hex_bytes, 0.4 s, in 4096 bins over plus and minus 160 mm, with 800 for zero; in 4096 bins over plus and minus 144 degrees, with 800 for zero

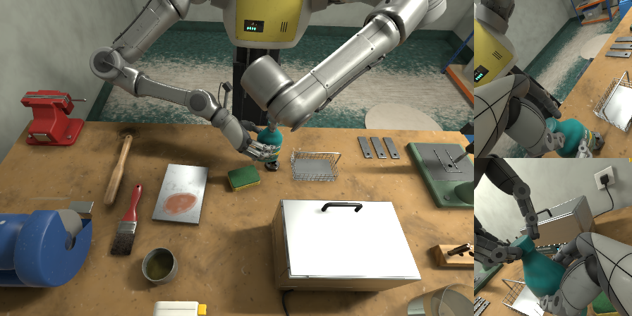R 114 584 486, 87 47 14, 16 0 -99, 41, tips 14 22 134, 25 79 135, 7 79 135, -11 77 131. L 125 496 480, 0 100 1, -43 1 -90, 26, tips 15 -30 134, 25 -68 135, 6 -76 135, -11 -66 131. Camera 721, 3 81 58, 100 -3 0

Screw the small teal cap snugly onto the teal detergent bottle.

7FF7FE7FC800800800BF77FA8008008008008008008008008008008007D78388027FE8019C1D3D8077BC7F47F68247F88008127FA7FF823802
